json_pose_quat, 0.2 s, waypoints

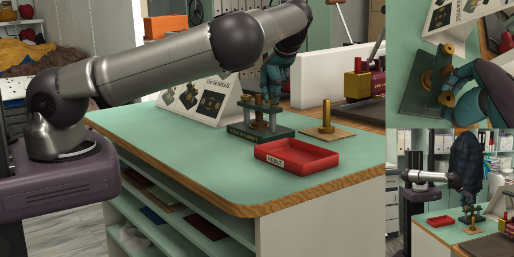R 614 117 115, 1 -2 -100, 19 98 -2, 21, tips 15 28 124, 25 63 125, 5 65 125, -10 43 56, -22 42 51. Camera -53 -908 382, 38 89 -27, 91 -41 -7
{"arm": {"position": [0.614, 0.117, 0.115], "rotation": [0.005, 0.095, 0.995, -0.011], "gripper": 0.021, "thumb": [0.015, 0.028, 0.124], "index": [0.025, 0.063, 0.125], "middle": [0.005, 0.065, 0.125], "ring": [-0.010, 0.043, 0.056], "little": [-0.022, 0.042, 0.051]}}

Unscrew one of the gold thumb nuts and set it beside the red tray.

{"arm": {"position": [0.613, 0.118, 0.115], "rotation": [-0.002, -0.234, 0.972, -0.005], "gripper": 0.006, "thumb": [0.018, 0.055, 0.114], "index": [0.022, 0.050, 0.121], "middle": [0.005, 0.053, 0.120], "little": [-0.021, 0.042, 0.051]}}
